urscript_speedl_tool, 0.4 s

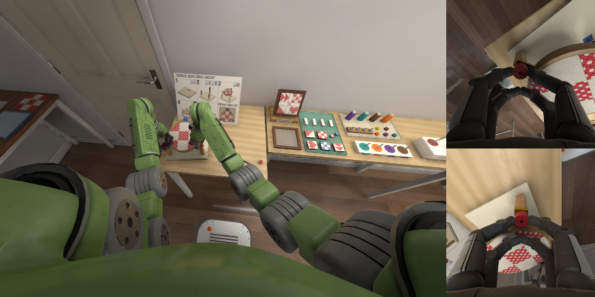R -135 671 436, -21 97 10, -40 1 -92, 19, tips 18 -15 146, 18 19 146, -18 6 142, -18 -4 142. L -304 673 417, 8 99 -6, 61 -1 79, 19, tips 18 17 146, 18 -18 146, -18 -5 142, -18 5 141. Base. Camera 1663, 0 86 51, 100 0 0

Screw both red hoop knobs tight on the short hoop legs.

speedl(in_tool([0.014, -0.029, -0.004, 0.50, -0.04, 2.01]), a=5) # right
rq_move(248) # right
set_thumb([0.000, -0.013, 0.008]) # right
set_index([0.000, 0.015, 0.011]) # right
set_middle([0.000, 0.014, 0.009]) # right
set_ring([0.000, -0.012, 0.009]) # right
speedl(in_tool([0.012, -0.035, 0.002, 0.11, 0.15, 2.04]), a=5) # left
rq_move(248) # left
set_thumb([0.000, 0.009, 0.006]) # left
set_index([0.000, -0.014, 0.010]) # left
set_middle([0.000, -0.013, 0.009]) # left
set_ring([0.000, 0.011, 0.009]) # left
set_base([0.000, 0.000, 0.000])
